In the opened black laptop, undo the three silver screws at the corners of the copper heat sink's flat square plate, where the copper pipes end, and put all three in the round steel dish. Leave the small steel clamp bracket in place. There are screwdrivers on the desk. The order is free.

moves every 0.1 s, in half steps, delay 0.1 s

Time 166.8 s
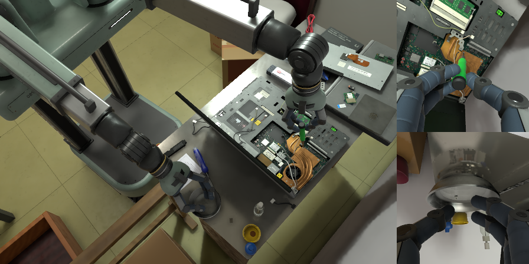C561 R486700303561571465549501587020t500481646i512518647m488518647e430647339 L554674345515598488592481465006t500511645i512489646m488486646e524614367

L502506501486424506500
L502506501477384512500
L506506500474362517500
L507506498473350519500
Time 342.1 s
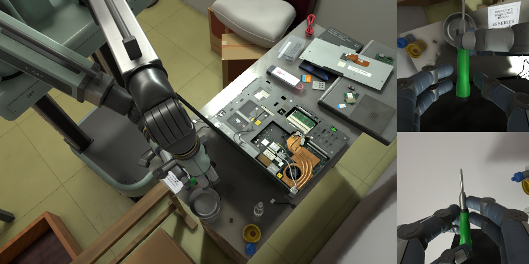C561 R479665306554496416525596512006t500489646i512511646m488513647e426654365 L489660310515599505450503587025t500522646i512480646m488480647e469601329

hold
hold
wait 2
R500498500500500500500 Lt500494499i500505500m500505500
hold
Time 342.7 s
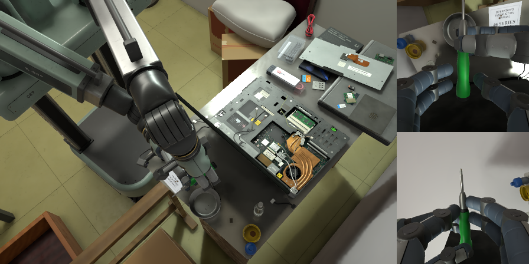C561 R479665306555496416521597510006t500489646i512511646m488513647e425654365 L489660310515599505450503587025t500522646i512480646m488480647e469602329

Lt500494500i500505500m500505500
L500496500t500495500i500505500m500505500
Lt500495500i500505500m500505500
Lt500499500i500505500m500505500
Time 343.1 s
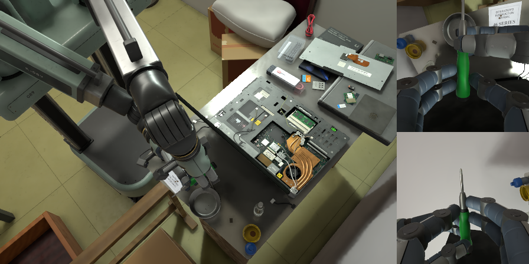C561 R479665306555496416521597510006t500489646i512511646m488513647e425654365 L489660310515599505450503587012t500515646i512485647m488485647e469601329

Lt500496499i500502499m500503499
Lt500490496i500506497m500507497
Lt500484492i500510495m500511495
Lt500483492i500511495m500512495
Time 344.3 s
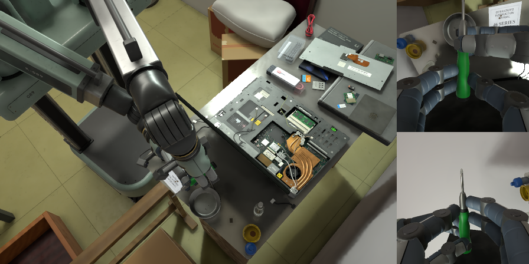C561 R479665306555496416521597510007t500488646i512511646m488513647e425654365 L489660310515599505450503587009t500513645i512487646m488487647e469601329

Rt500498500i500502500m500502500
Rt500496500i500504500m500504500
Rt500489499i500511500m500510500
Rt500480499i500518500m500518500
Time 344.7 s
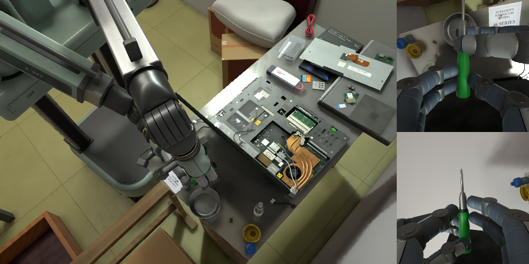C561 R479665306555496416521597510016t500483646i512516647m488517647e425654365 L489660310515599505450503587009t500513645i512487646m488487647e469601329

Rt500485500i500515500m500514500
Rm500508500
Rt500498500
hold
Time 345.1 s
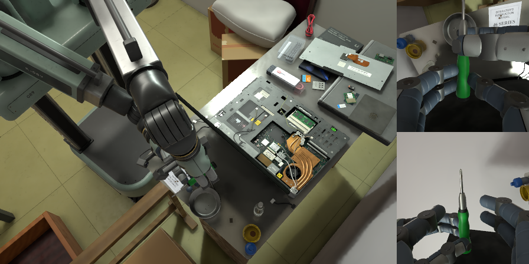C561 R479665306555496416521597510045t500468646i512531647m488530647e425654365 L489660310515599505450503587009t500513645i512487646m488487647e469601329

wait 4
R497498503
R496500507 L503498499
R489500513 L506496496
R481500521 L507492490
R473500519500502500500 L510480489497500501500
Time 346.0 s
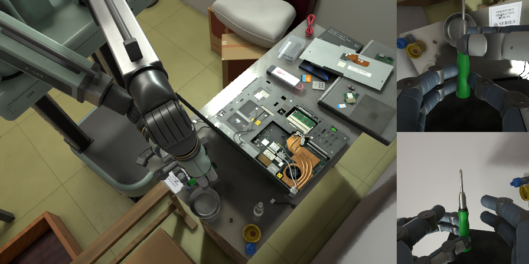C561 R478665307555496416521597510045t500468646i512531647m488530647e424654366 L490660309515599505450503587009t500513645i512487646m488487647e470601328

R467498506500506500500 L509462490495498503500
R463498486500510500500 L509436499492498504500
R459498466500512500500 L508410509489498507500
R458500453500514500500 L510392526487498508500
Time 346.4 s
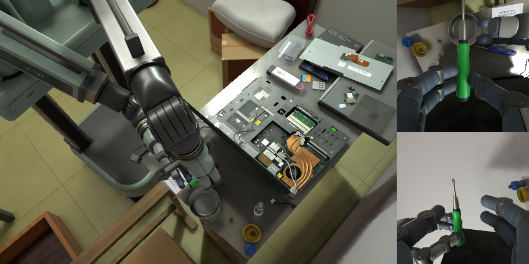C561 R473665307552496414521597509045t500468646i512531647m488530647e420654366 L491653308513599503450504586009t500513645i512487646m488487647e472594329

R456500448500514500500 L512388546487498508500
R458498449500514500500 L518396567489498509500
R461498452500512500500 L522410587491496510500
R469498459500510500500 L528426602493494508500
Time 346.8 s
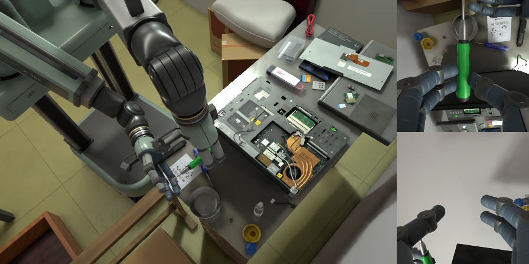C561 R465665299545496411522597507045t500468646i512531647m488530647e418654362 L493636315509600496448508585009t500513645i512487646m488487647e476579341

R478498470500508500500 L532444615497494510500
R487498483 L536460623499494508500
R492498491 L537476626502494507500
L539490626504492508500
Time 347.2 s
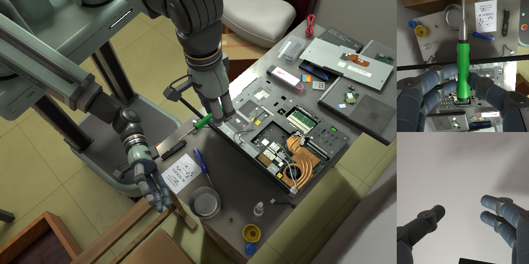C561 R462665294541496409522597506045t500468646i512531647m488530647e417654359 L498627334504600493445508583009t500513645i512487646m488487647e482573360

L539504626504492506500
L540516624506492506500
L538528624507492504500
L538540622509490505500
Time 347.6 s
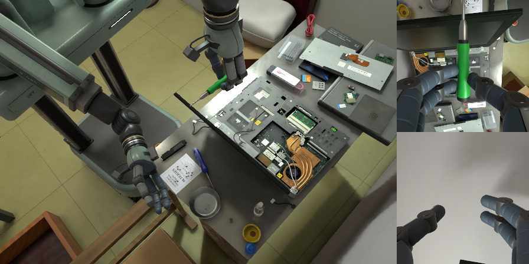C561 R461665293541496409522597506045t500468646i512531647m488530647e417654359 L505628355501600495441504581009t500513645i512487646m488487647e488575377

L537550621509490505500
L535558619510490503500
L532564615508490502500
L530570610508490501500
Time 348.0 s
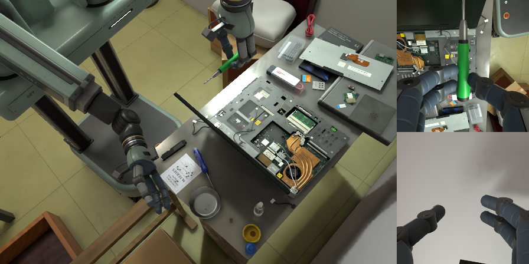C561 R461665293541496409522597506045t500468646i512531647m488530647e417654359 L510636375498600500437499578009t500513645i512487646m488487647e493583392

L526574607506492502500
L523580604506492500500
L522586600504492499500
L521592593503492499500
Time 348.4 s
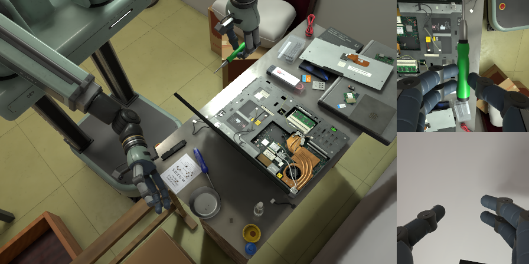C561 R461665293541496409522597506045t500468646i512531647m488530647e417654359 L515651395497600503433496574009t500513645i512487646m488487647e496594405

L517600585501492498500
L513608576499492497500
L511616563499492497500
L508622547497494497500t500485494m500514494
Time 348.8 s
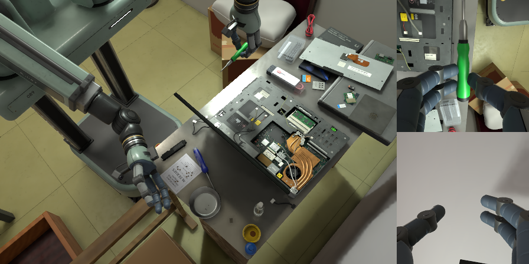C561 R461665293541496409522597506045t500468646i512531647m488530647e417654359 L518666407498600503430496571009t500513645i512487646m488487647e496608417

L504624533497494497500
L502622520495494496500
L501614511
L501602504
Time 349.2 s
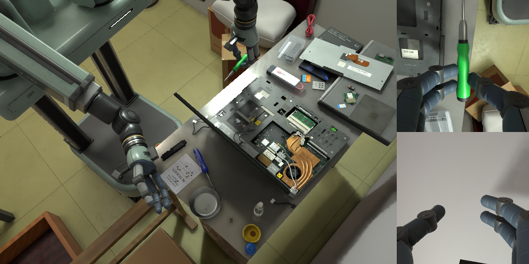C561 R461665293541496409522597506045t500468646i512531647m488530647e417654359 L519687412499600501427499569009t500513645i512487646m488487647e496625422

L499586502
L500566500
L500548500
L500532500
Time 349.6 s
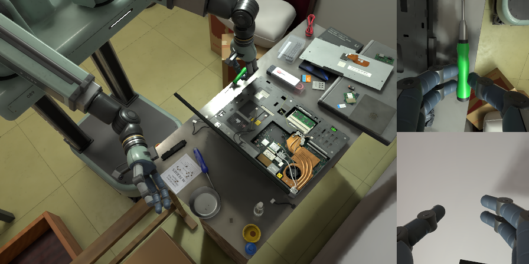C561 R461665293541496409522597506045t500468646i512531647m488530647e417654359 L519701413500600500427499568009t500513645i512487646m488487647e496635422

L500518500
L498510499
hold
hold
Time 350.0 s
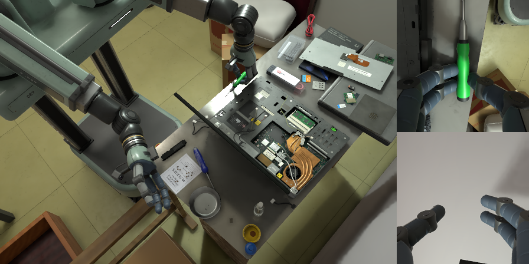C561 R461665293541496409522597506045t500468646i512531647m488530647e417654359 L519705413500600500427500568009t500513645i512487646m488487647e496637422

hold
Lt500492497i500506498m500507497
Lt500501500i500501500m500501500
Lt500502500i500498500m500498500
Lt500504500i500496500m500496500
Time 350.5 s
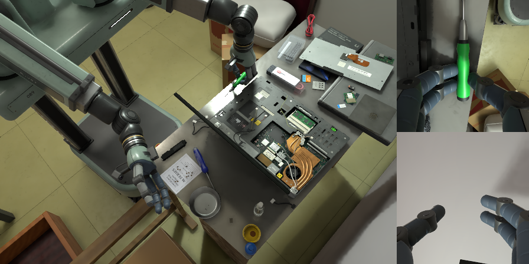C561 R461665293541496409522597506045t500468646i512531647m488530647e417654359 L518705413500600500427500568011t500515646i512486646m488486647e496637422

Lt500507500i500493500m500493500
Lt500507500m500492500
Lt500504500m500493500
L503498499t500501500i500494501m500494501
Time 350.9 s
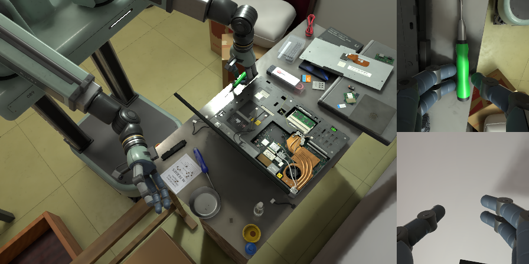C561 R461665293541496409522597506045t500468646i512531647m488530647e417654359 L518705413500600500427500568022t500522646i512483646m488482646e496637422

Li500494501
Li500494501m500495501
Li500493501m500495501
hold
Lm500495501
Li500492502m500495501
hold
Li500492502
Li500492502
L503488497
L503476497i500491502
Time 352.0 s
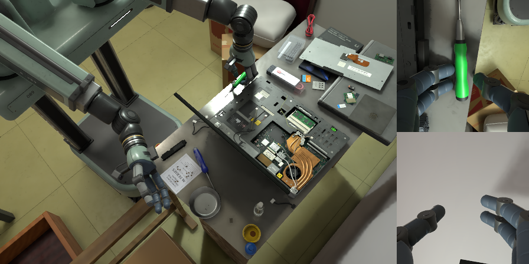C561 R461665293541496409522597506045t500468646i512531647m488530647e417654359 L518705413500600500427499568024t500522646i512481646m488480646e496637422

L503458497m500496501
L503444499m500499501
L500426500i500503499m500503500
L500410500i500506499
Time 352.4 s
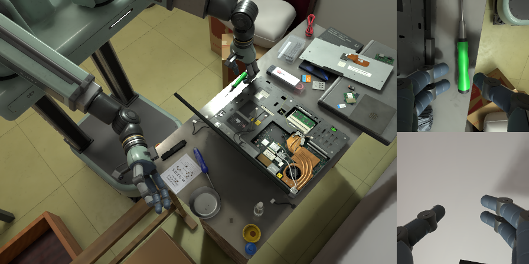C561 R461665293541496409522597506045t500468646i512531647m488530647e417654359 L519698413500600500427500568030t500522646i512473648m488476647e496631422

L500390500i500506499m500503499
L500378500
L500386500
L500408500
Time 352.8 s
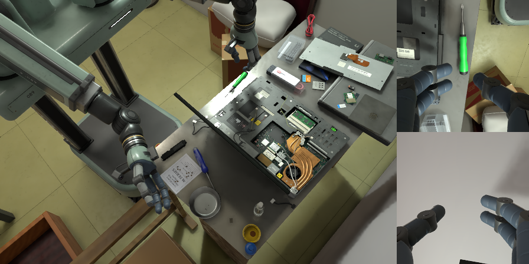C561 R461665293541496409522597506045t500468646i512531647m488530647e417654359 L519680413500600500427500568025t500522646i512479647m488479647e496616422

L500442500
hold
hold
hold
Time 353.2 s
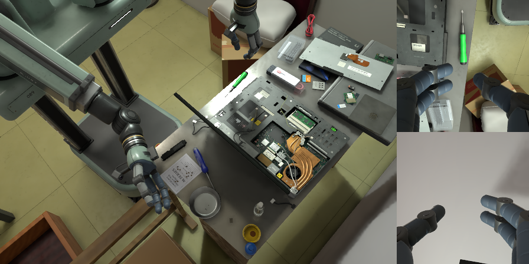C561 R461665293541496409522597506045t500468646i512531647m488530647e417654359 L519671413500600500427500568025t500522646i512479647m488479647e496610422

hold
hold
hold
hold
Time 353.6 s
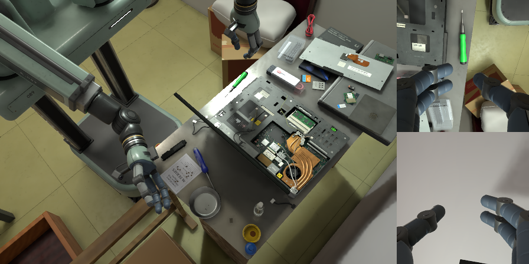C561 R461665293541496409522597506045t500468646i512531647m488530647e417654359 L519671413500600500427500568025t500522646i512479647m488479647e496610422

hold
hold
hold
hold
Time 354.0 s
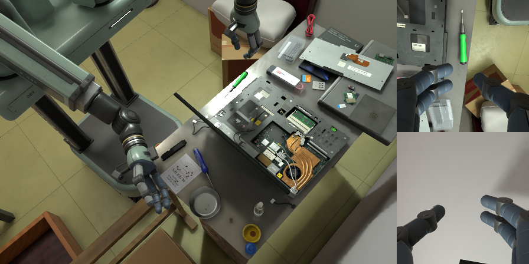C561 R461665293541496409522597506045t500468646i512531647m488530647e417654359 L519671413500600500427500568025t500522646i512479647m488479647e496610422

done
